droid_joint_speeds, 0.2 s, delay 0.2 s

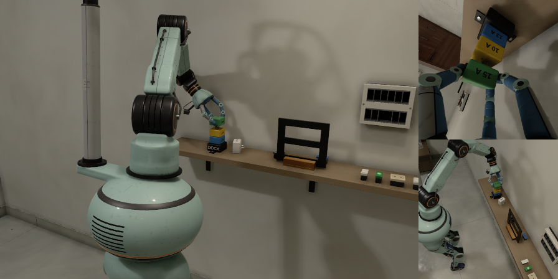R joints -28 40 85 -46 75 49, 520 95 137, 9 -69 -72, 100 6 6, 40, tips 0 -51 146, 12 11 147, -12 11 147. Torso joints 291. Base. Camera -827 -667 533, 82 49 -30, 51 -86 -1

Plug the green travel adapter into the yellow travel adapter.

[0.00, 0.02, 0.00, 0.00, -0.02, 0.02, 0.83, 0.000, 0.000, 0.000, 0.000, 0.000, 0.000, 0.000, 0.000, 0.000, 0.000, 0.000, 0.000, 0.00]
